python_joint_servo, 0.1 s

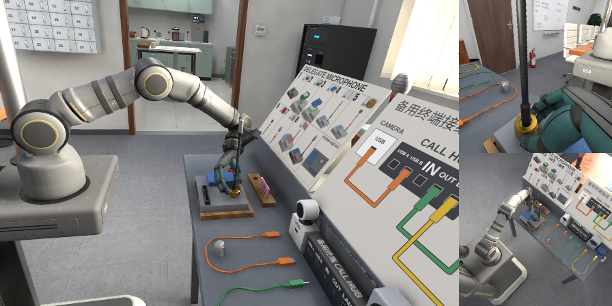R joints -12 59 8 66 137 -99 23, 506 -20 858, 25 -64 -72, -93 -37 0, 24, tips 10 22 103, 19 59 106, 5 57 105. Torso joints 508. Base. Camera 331 -649 1266, 22 88 -42, 98 -20 8
arm.servo_j([-0.211, 1.034, 0.134, 1.151, 2.397, -1.730, 0.397])
arm.gripper.move(0.024)
arm.move_thumb(0.010, 0.022, 0.103)
arm.move_index(0.019, 0.059, 0.106)
arm.move_middle(0.005, 0.057, 0.105)
torso.move(0.508)
base.move(0.000, 0.000, 0.000)

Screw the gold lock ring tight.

arm.servo_j([-0.214, 1.054, 0.123, 1.123, 2.392, -1.744, 0.410])
arm.gripper.move(0.026)
arm.move_thumb(0.010, 0.020, 0.103)
arm.move_middle(0.005, 0.058, 0.105)
